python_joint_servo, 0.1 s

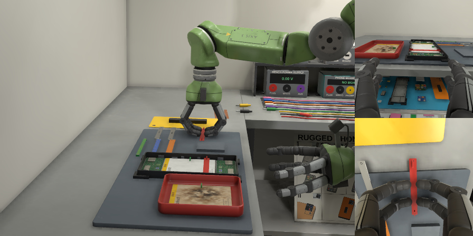R joints 18 -12 47 58 142 114 -54, 462 -318 6, 0 0 -100, -100 2 0, 7, tips 18 -11 130, 18 11 131, -18 11 131, -18 -11 131. L joints -97 -23 11 78 64 114 -13, 302 4 27, 99 1 -17, 1 -100 0, 126, tips 18 74 147, 18 -74 147, -18 -74 146, -18 74 147. Torso joints 768. Base. Camera 428 1026 379, 7 -97 -24, -100 -8 1
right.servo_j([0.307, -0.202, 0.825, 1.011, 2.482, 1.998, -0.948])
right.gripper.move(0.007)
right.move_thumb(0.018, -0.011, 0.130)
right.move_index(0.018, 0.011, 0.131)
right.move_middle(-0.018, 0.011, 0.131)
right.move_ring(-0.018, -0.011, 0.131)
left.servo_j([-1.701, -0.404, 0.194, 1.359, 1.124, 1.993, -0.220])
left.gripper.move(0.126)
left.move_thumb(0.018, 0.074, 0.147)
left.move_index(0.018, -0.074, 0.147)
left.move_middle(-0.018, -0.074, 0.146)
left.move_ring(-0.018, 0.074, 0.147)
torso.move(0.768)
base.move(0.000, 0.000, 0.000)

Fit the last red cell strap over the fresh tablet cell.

right.servo_j([0.308, -0.207, 0.837, 1.014, 2.474, 2.015, -0.958])
right.gripper.move(0.000)
right.move_thumb(0.018, -0.009, 0.129)
right.move_index(0.018, 0.006, 0.128)
right.move_middle(-0.018, 0.007, 0.128)
right.move_ring(-0.018, -0.006, 0.128)
left.servo_j([-1.702, -0.405, 0.194, 1.360, 1.124, 1.994, -0.221])
